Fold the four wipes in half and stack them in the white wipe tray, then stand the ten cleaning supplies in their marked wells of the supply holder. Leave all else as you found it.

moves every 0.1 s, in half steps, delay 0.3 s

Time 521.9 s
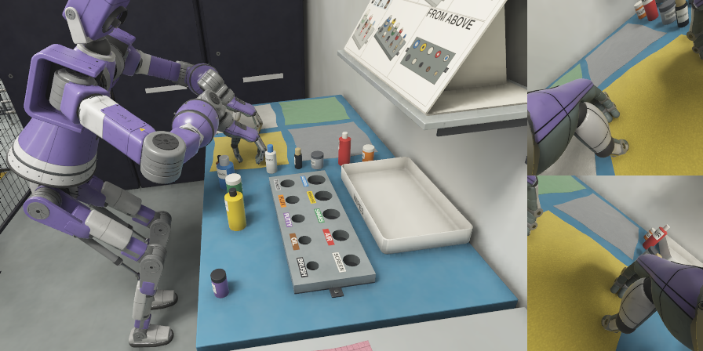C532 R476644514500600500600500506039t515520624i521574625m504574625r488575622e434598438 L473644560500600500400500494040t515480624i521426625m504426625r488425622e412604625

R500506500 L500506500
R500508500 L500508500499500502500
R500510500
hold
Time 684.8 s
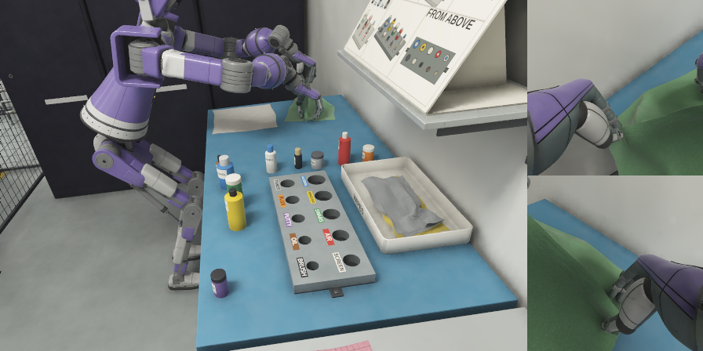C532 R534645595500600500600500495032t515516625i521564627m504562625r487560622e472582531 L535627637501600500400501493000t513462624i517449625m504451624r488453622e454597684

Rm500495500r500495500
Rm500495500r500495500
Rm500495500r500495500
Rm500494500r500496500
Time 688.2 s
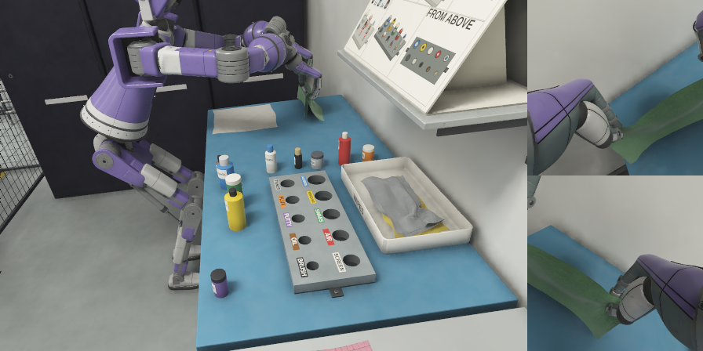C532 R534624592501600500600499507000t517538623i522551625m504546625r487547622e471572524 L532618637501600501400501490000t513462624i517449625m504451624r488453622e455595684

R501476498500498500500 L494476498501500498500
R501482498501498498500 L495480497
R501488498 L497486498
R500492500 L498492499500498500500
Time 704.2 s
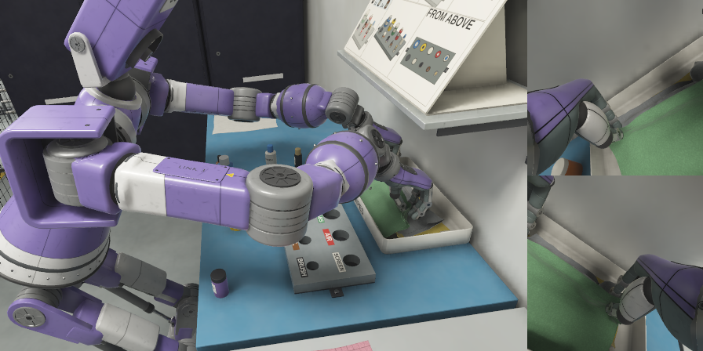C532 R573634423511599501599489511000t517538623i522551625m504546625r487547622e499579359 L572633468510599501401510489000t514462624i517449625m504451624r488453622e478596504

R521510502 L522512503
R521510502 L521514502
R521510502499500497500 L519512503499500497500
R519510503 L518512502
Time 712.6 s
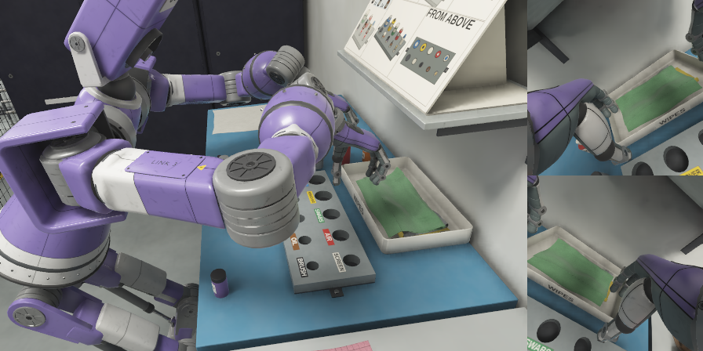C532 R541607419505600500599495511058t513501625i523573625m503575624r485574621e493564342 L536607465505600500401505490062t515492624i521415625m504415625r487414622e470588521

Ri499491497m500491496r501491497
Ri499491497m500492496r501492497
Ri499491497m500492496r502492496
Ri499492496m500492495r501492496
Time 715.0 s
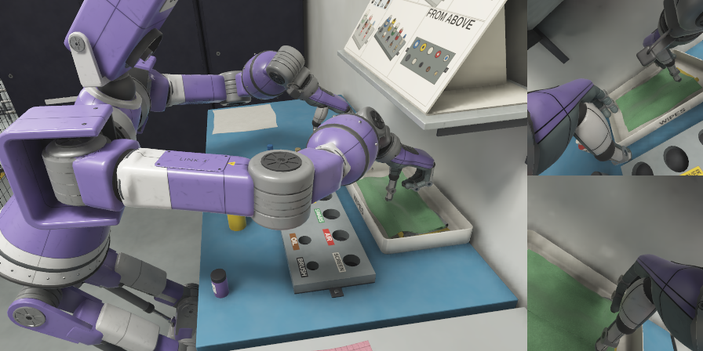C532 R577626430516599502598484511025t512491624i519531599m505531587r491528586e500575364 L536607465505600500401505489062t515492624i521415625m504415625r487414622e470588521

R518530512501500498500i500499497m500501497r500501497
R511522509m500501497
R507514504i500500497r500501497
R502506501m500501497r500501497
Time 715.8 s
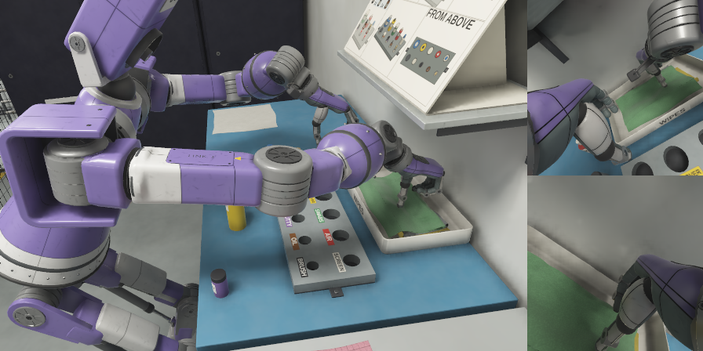C532 R585636436517599502598483511026t512491624i519530592m505533579r491529578e500581378 L536607465505600500401505490062t515492624i521415625m504415625r487414622e470588521

R500506500i500500497r500501497
R500512500
R500518500i500500498
R497522501i500501498
R491518499500502500500i500501498
R487512498i500501498
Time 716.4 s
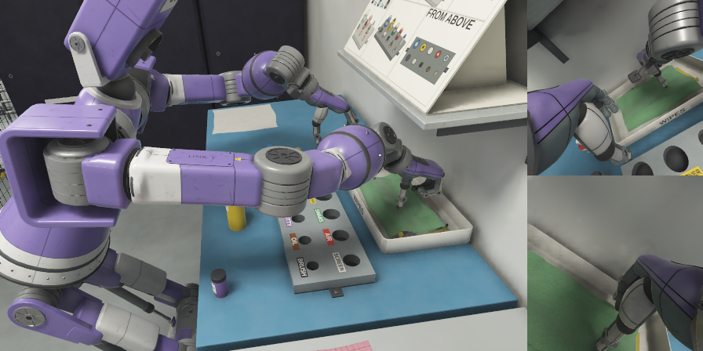C532 R585637436517599502598483511026t512491624i519530587m505534578r491531574e500582378 L536607465505600500401505490062t515492624i521415625m504415625r487414622e470589521

R485504497i500500497
R485502497i500500497
R489498498i500500497
Ri500501498
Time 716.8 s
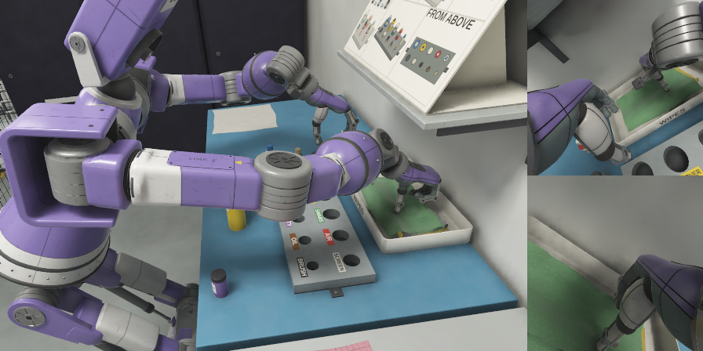C532 R583640436517599502598483510026t512491624i519531585m505534578r491531573e500583378 L536607465505600500401505490062t515492624i521415625m504415625r487414622e470589521

R500500500i500501498
Ri500501498
Ri500501498
hold
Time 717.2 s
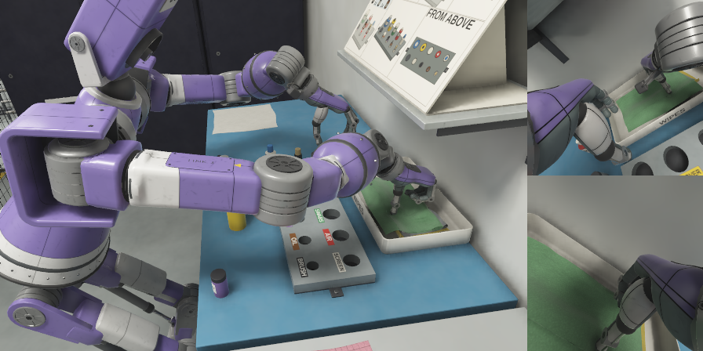C532 R581640435517599502598483510027t512491624i519532581m505534578r491531573e500583375 L536607465505600500401505490062t515492624i521415625m504415625r487414622e470589521

R500502500i500500499
hold
R500502500
R502502501
hold
R500502500
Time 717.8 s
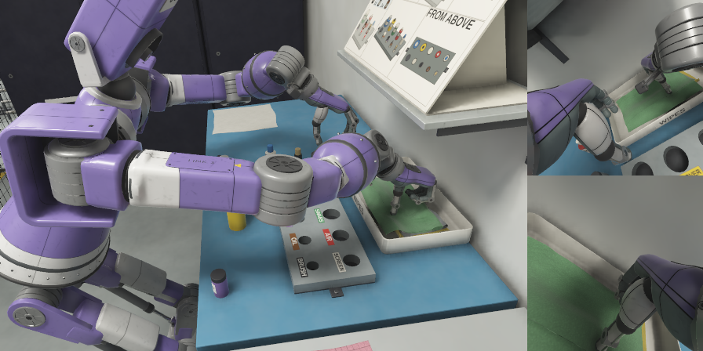C532 R581641435517599502598483510027t512491624i519532578m505534578r491531573e500584375 L536607465505600500401505490062t515492624i521415625m504415625r487414622e470589521

R500502500
R500504500
hold
hold
hold
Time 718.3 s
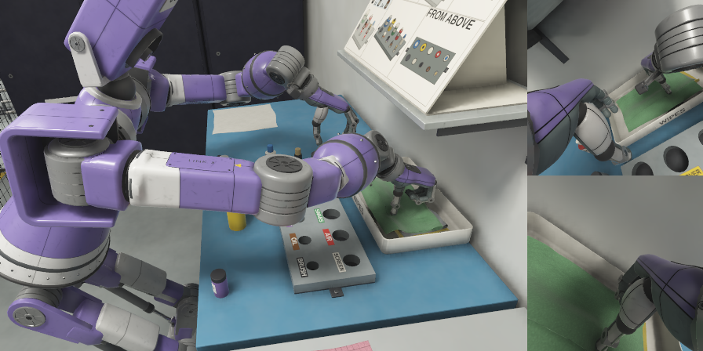C532 R581641435517599502598483510027t512491624i519532578m505534578r491531573e500584376 L536607465505600500401505490062t515492624i521415625m504415625r487414622e470589521

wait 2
R498502499
R496502499
R491502499
R491502499t500499500
R491502499
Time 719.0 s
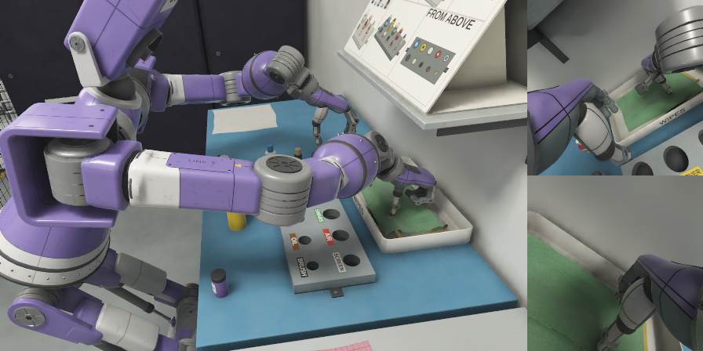C532 R581641435517599502598483510027t512491624i519532578m505534578r491531573e500584376 L536607465505600500401505490062t515492624i521415625m504415625r487414622e470589521

R491504499
R493504500
hold
hold
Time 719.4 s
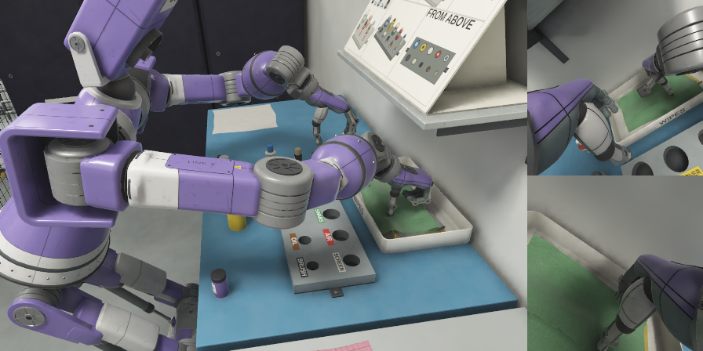C532 R579641435517599502598483510027t512491624i519532578m505534578r491531573e500584374 L536607465505600500401505490062t515492624i521415625m504415625r487414622e470589521

hold
R501502498
R506502499
R509502501
R511502502
R511500502
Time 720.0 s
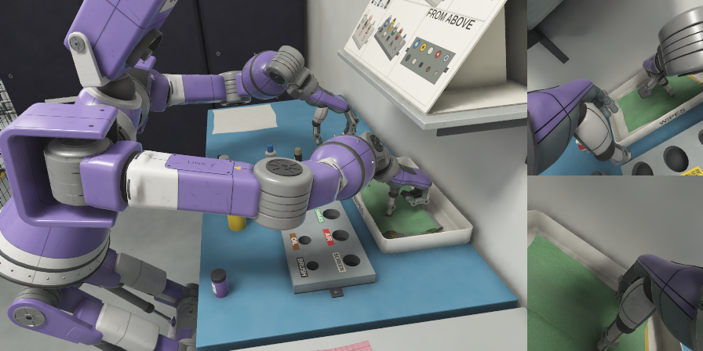C532 R578642435517599502598483510026t512491624i519532578m505534578r491531573e500584373 L536607465505600500401505490062t515492624i521415625m504415625r487414622e470589521

R511500502
R512500501
R510500499
R507500500
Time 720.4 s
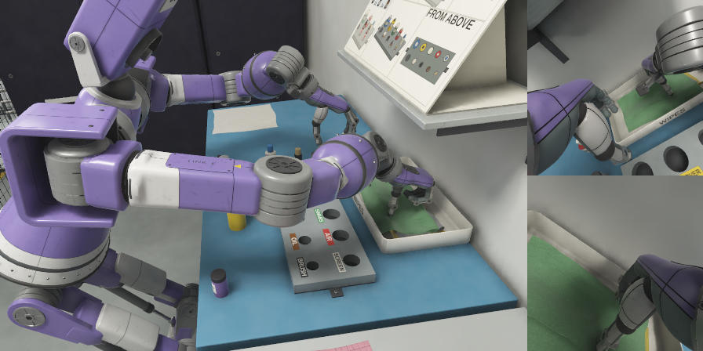C532 R580642435516599502598483510029t512489623i519532578m505534578r491531573e500584375 L536607465505600500401505490062t515492624i521415625m504415625r487414622e470589521

hold
hold
hold
R500494500t504523500i501518534m499524536r497523537
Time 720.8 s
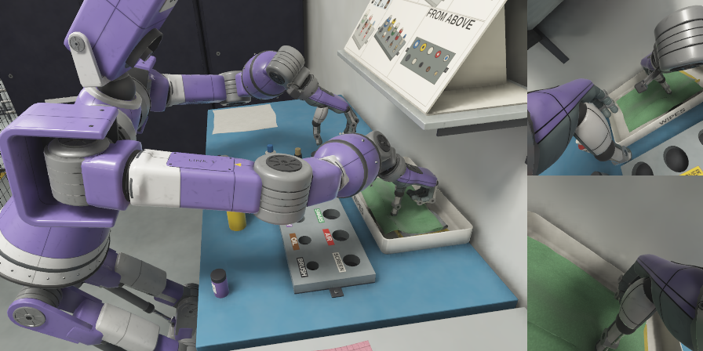C532 R582641435517599502598483510029t512489623i519532578m505534578r491531573e500584377 L536607465505600500401505490062t515492624i521415625m504415625r487414622e470588521

R500488500t505526499i501545547m499543545r496553548
R500476500499498497500t504523498i501550540m499542538
R498466499t501504500i500533515m499533515r499536514
R492460494499500497500t501497501i500517502m500517504r500513502
R483458486t500495501
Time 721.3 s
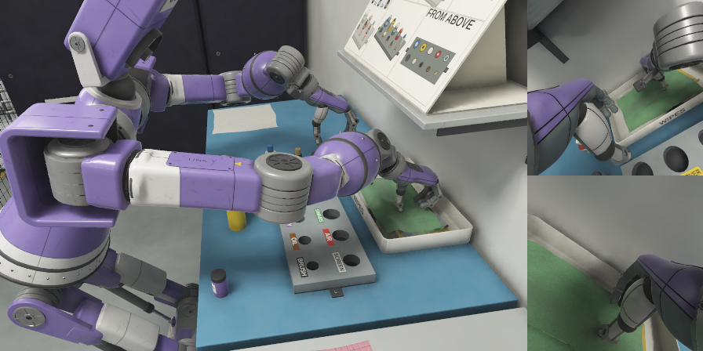C532 R582640435517599502598483510034t516510623i521558619m504561617r488562616e500583376 L536607465505600500401505490062t515492624i521415625m504415625r487414622e470588521

R468460476501500498500t499496500
R453462466501500498500
R445464464
R446466466
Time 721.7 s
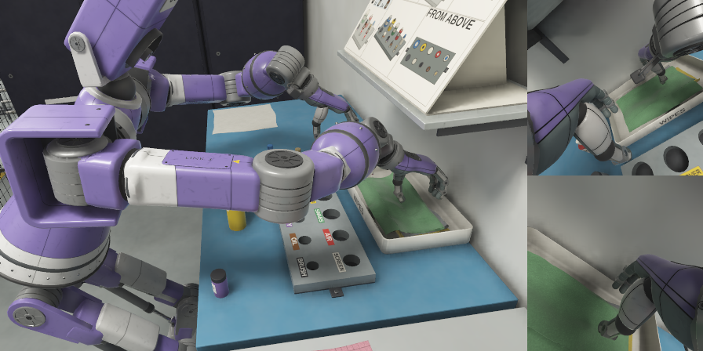C532 R580631434519598502598481511060t517510624i521585625m504585625r487585622e500579372 L536607465505600500401505490062t515492624i521415625m504415625r487414622e470589521

R446468469
R447470472499500504500
R445470478
R444468482498500506500
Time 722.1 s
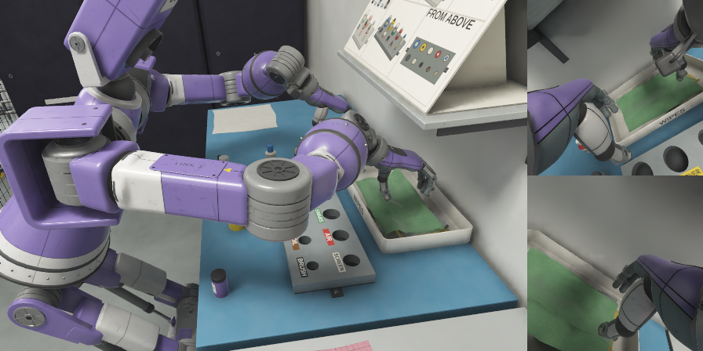C532 R568623426520598502597479511062t515508624i521586625m504585625r487586622e498575357 L536607465505600500401505490062t515492624i521415625m504415625r487414622e470589521

R442466486497500508500
R444466487499500509500
R449466490499500512500
R450468493498500513500
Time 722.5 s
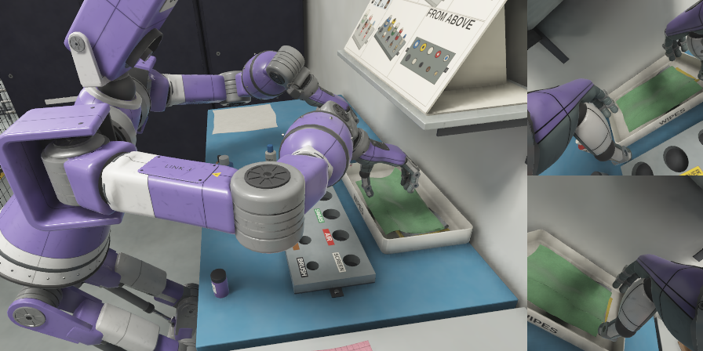C532 R557617421518598502598482511063t515508624i521586625m504585625r487586622e496571348 L536607465505600500401505490062t515492624i521415625m504415625r487414622e470589521

R457472496498500511500
R466478497499500509500
R479486498500500507500
R488490497499500504500
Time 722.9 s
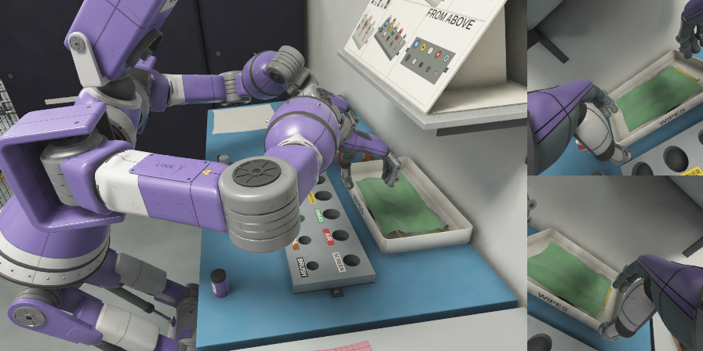C532 R545610419510599501599489511063t515508624i521586625m504585625r487586622e494567344 L536607465505600500401505490062t515492624i521415625m504415625r487414622e470589521

hold
hold
hold
hold
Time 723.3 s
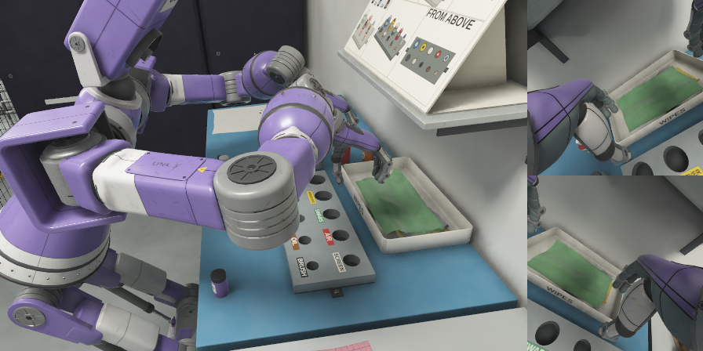C532 R541607419507600501599493511063t515508624i521586625m504585625r487586622e493565342 L536607465505600500401505490062t515492624i521415625m504415625r487414622e470589521

B499502500
R499500502 B499504500
B498506500
B497508500
B496511500
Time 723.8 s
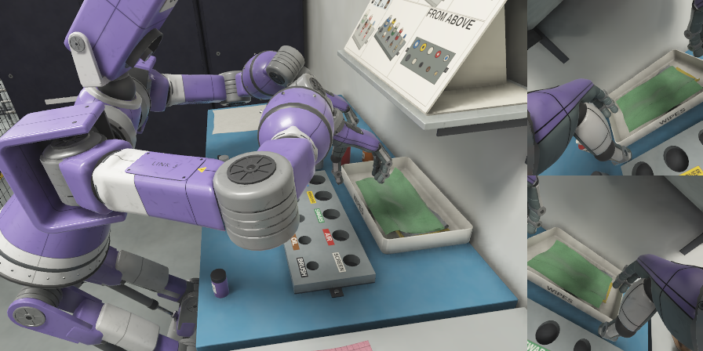C532 R541607419506600501599494511063t515508624i521586625m504585625r487586622e493565343 L536607465505600500401505490062t515492624i521415625m504415625r487414622e470588521

B496513500
B495515500
B494517500
R500500500 B494518500
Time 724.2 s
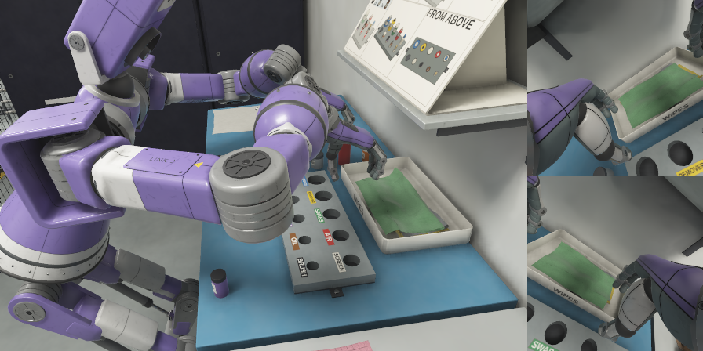C532 R539607423506600501599493511063t515508624i521586625m504585625r487586622e491565346 L534607468505600500401505490062t515492624i521415625m504415625r487414622e469588524

B493520500
B493522500
B492524500
B491526500
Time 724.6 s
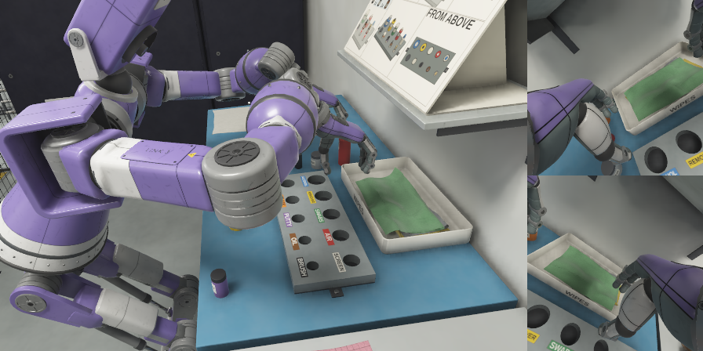C532 R536607430507600501599493511063t515508624i521586625m504585625r487586622e488565352 L531607476505600500401505490062t515492624i521415625m504415625r487414622e466588531

B490527500
B490529500
B490530500
B489533500
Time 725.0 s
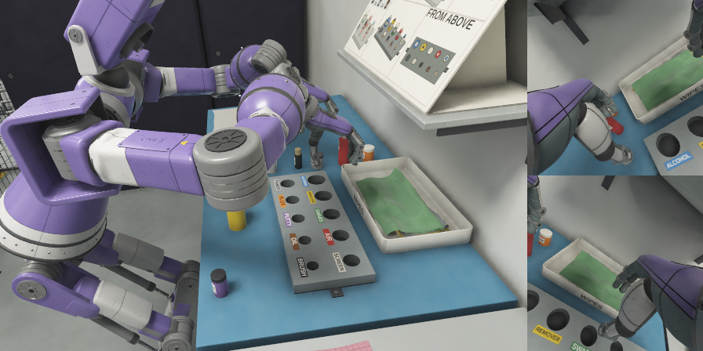C532 R531607440506600501599494511063t515508624i521586625m504585625r487586622e484565362 L526607486505600500401505489062t515492624i521415625m504415625r487414622e461588540

B489533500
B488534500
B488535500
B487537499
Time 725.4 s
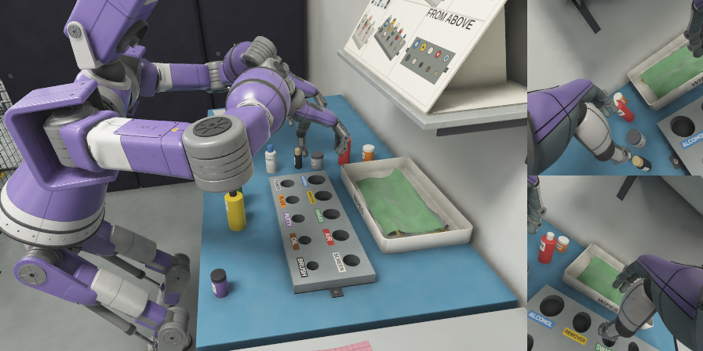C532 R525607452506600501599494511063t515508624i521586625m504585625r487586622e478565374 L520607498505600500401505490062t515492624i521415625m504415625r487414622e455588553

B487539499
B487540500
B487540500
B486539500
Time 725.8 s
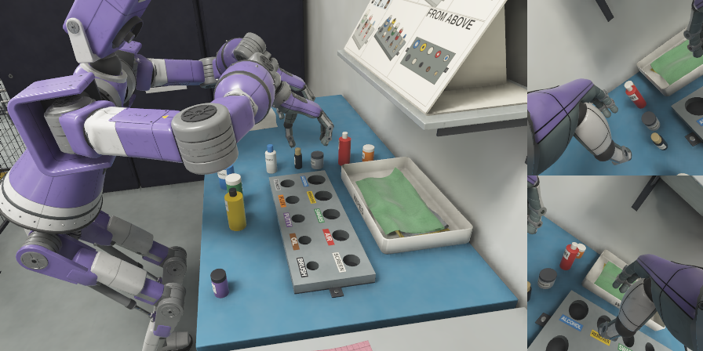C532 R518607466506600501599494511063t515508624i521586625m504585625r487586622e471565388 L513607512505600500401505490062t515492624i521415625m504415625r487414622e448588567

B486540500
B486541500
B486541500
B486542500
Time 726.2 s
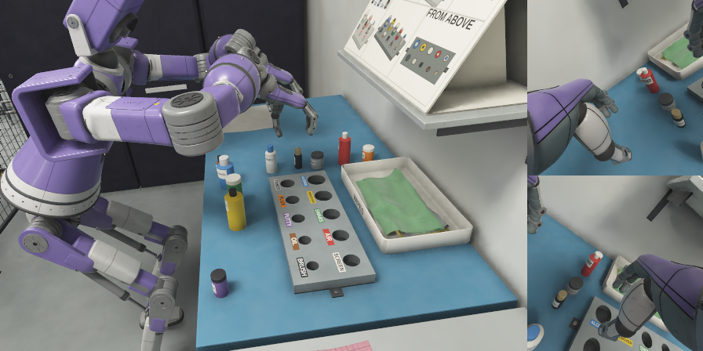C532 R510607483506600501599494511063t515508624i521586625m504585625r487586622e463565404 L505607528505600500401505490062t515492624i521415625m504415625r487414622e441588583

B486542500
B486541500
B486541500
B486541500
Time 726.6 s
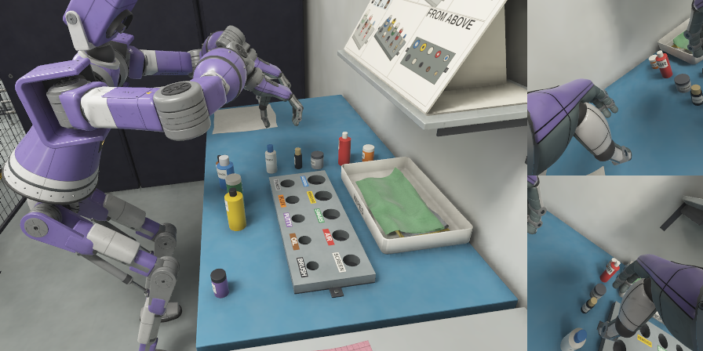C532 R502607500507600501599493511063t515508624i521586625m504585625r487586622e455565421 L497607546505600500401505490062t515492624i521415625m504415625r487414622e433589600

B486540500
B486541500
B486540500
B487539500
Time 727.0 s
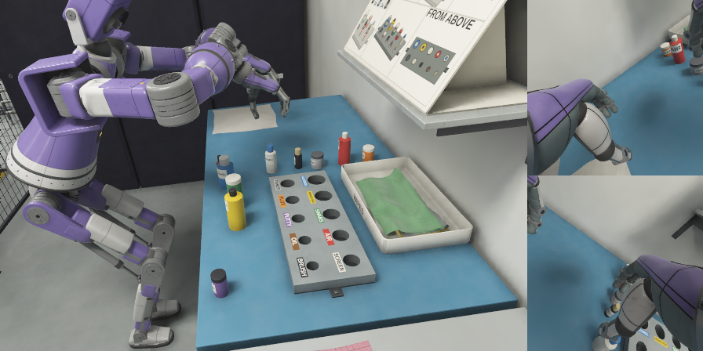C532 R494607517507600500599493511063t515508624i521586625m504585625r487586622e447565438 L489607562505600500401505490062t515492624i521415625m504415625r487414622e425589616

B487538500
B487538500
B488537500
B488536499
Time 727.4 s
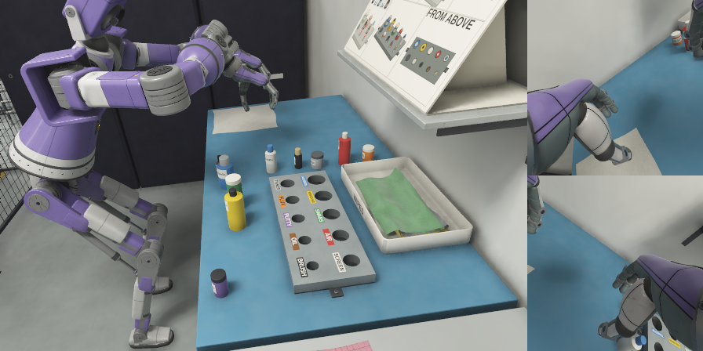C532 R486607533507600501599493511063t515508624i521586625m504585625r487586622e439565454 L481607578505600500401505490062t515492624i521415625m504415625r487414622e417589633

B488534499
B489533500
B489531500
B490530500
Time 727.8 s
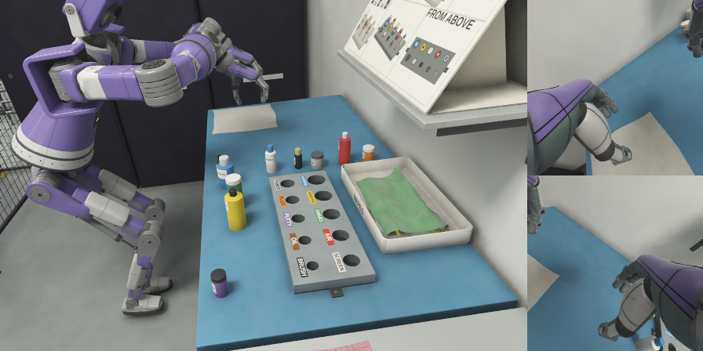C532 R479607548507600500599493510063t515508624i521586625m504585625r487586622e432565469 L475607593505600500401505490062t515492624i521415625m504415625r487414622e410589648

B490529500
B491527500
B491525500
B492524500
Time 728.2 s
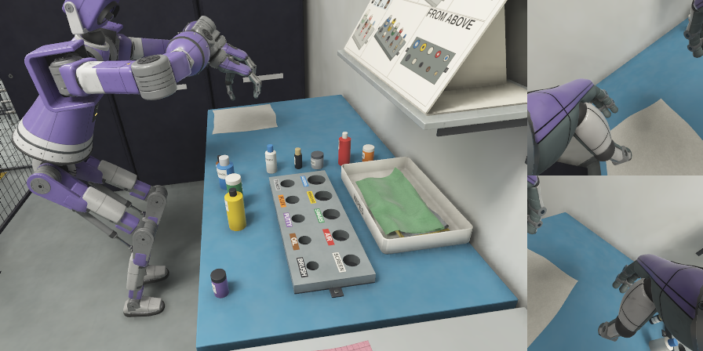C532 R473607560507600501599493510063t515508624i521586625m504585625r487586622e426565482 L468607606505600500401505490062t515492624i521415625m504415625r487414622e404589661

B493522500
B493520500
B494518500
B494516500
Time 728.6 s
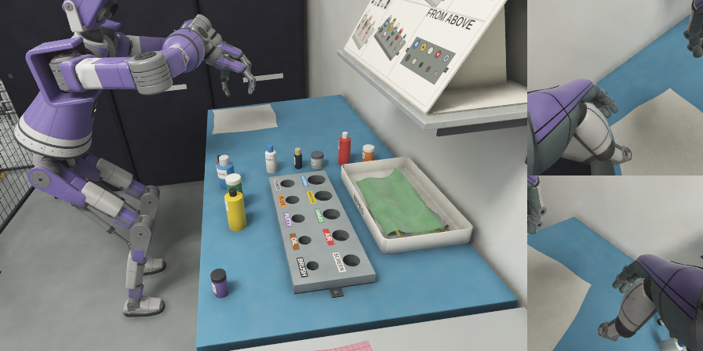C532 R468607571507600500599493510063t515508624i521586625m504585625r487586622e421565493 L463607616505600500401505490062t515492624i521415625m504415625r487414622e399589671

B495514500
B496512500
B497510500
B497509500
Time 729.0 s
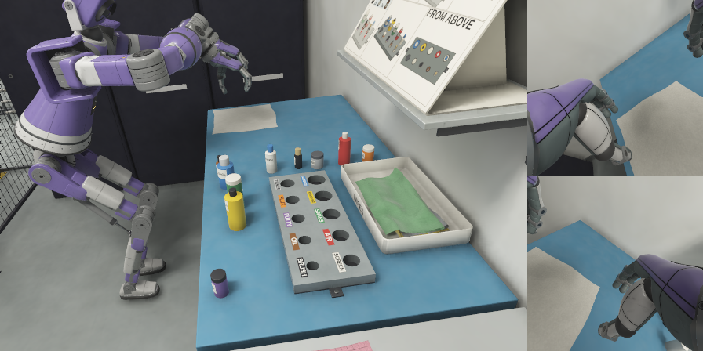C532 R465607577507600500599493510063t515508624i521586625m504585625r487586622e417565501 L460607623505600500401505490062t515492624i521415625m504415625r487414622e395589679

B498506500
B499504500
hold
hold
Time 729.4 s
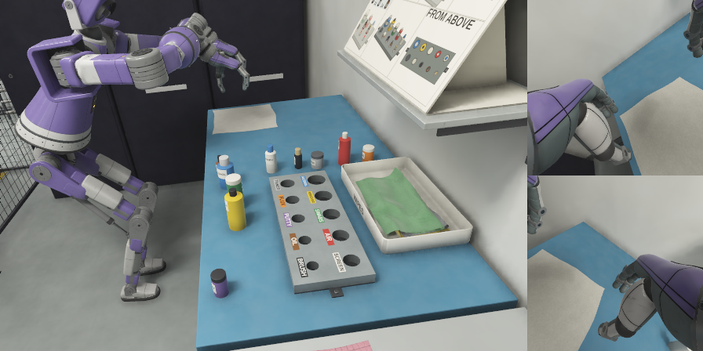C532 R463607581506600501599493510063t515508624i521586625m504585625r487586622e415565505 L459607627505600500401505490062t515492624i521415625m504415625r487414622e393589683

hold
R502506501t500499500m500501500r500501500 L502506501t500501500i500499500m500499500r500499500
R506514502i500501500m500502500r500502500 L506514502t500502500i500498500m500498500r500498500
R512526503501500503500 L511526505501500503500
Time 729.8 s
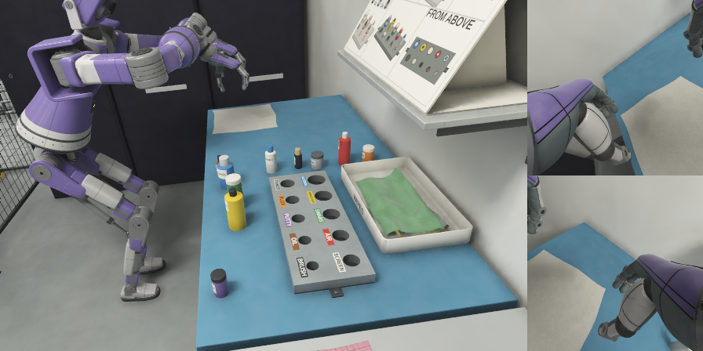C532 R463607582507600501599493510063t515508624i521586625m504585625r487586622e415565506 L458607628505600500401505490062t515492624i521415625m504415625r487414622e393589684

R517536504499498504500t500499500 L516536506499500504500
R518548505498498506500 L517548507499498504500
R520554506 L517556507
R518556505501500503500 L517556507501498503500
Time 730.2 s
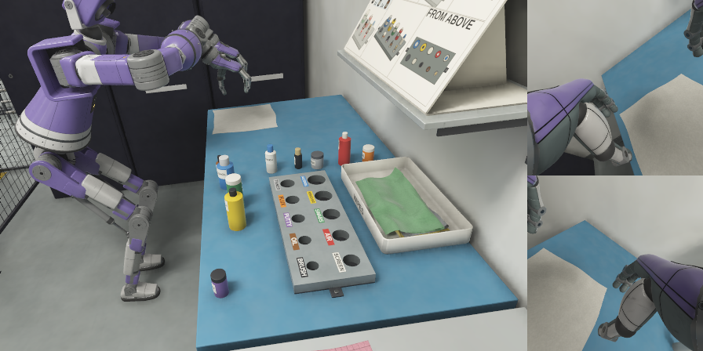C532 R464610582506600501599494510064t515507624i521586625m504587625r487587622e415566506 L459610628504600500401504490065t515493624i521413625m504413625r487413622e392590684

R515556503501500503500 L516556506
R512558501501500503500 L512556503
R509558501 L508558503
R506556502 L506558502500500500500e491518499
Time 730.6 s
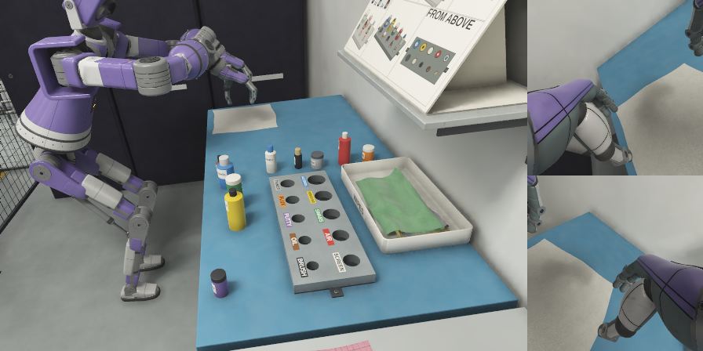C532 R468621584502600500599498511065t515507624i521587625m504587625r487587622e416571509 L463621630501600500401501489066t515494624i521413625m504413625r487412622e391594683

R506556502500500500500 L504556501
R504554501 L504554501
R503546499 L503546499
R500530500 L500532500
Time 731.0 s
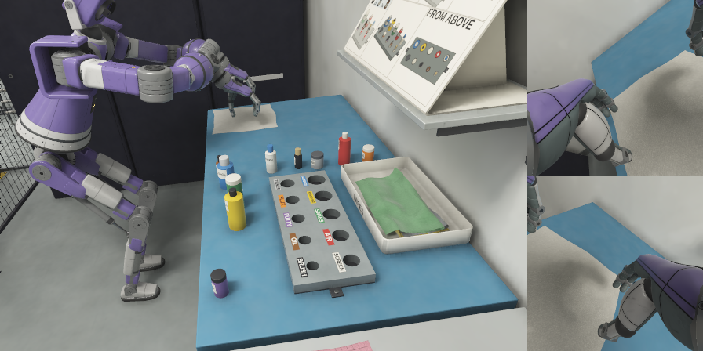C532 R470633584501600500599499511065t515507624i521587625m504587625r487587622e417577511 L465633630501600500401501489066t515494624i521413625m504413625r487412622e390599682

R500520500 L500520500
R500508500 L500508500
hold
hold
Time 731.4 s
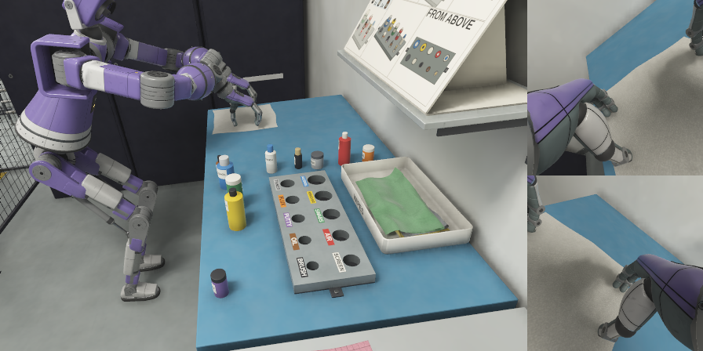C532 R471643584501600500599499511065t515507624i521587625m504587625r487587622e416582512 L466643630501600500401501488066t515494624i521413625m504413625r487412622e388603682

L500500500
R500504500 L500502500
R500506500 L500506500
R500508500 L500508500
R500506500 L500506500
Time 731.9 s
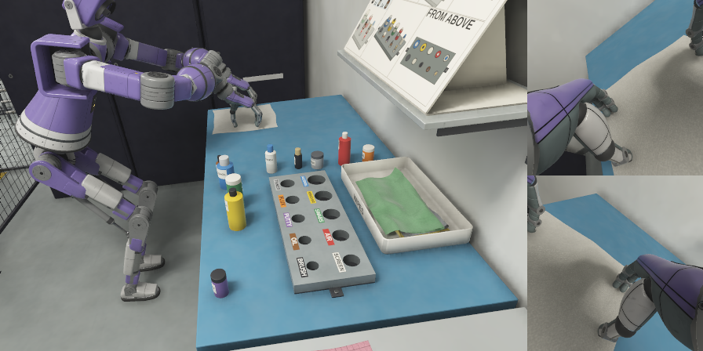C532 R471644584501600500599499511065t515507624i521587625m504587625r487587622e416583512 L466644630501600500401501488066t515494624i521413625m504413625r487412622e388604682

R500506500 L500506500
R500506500 L500508500
R500508500 L500508500
R500510500 L500510500
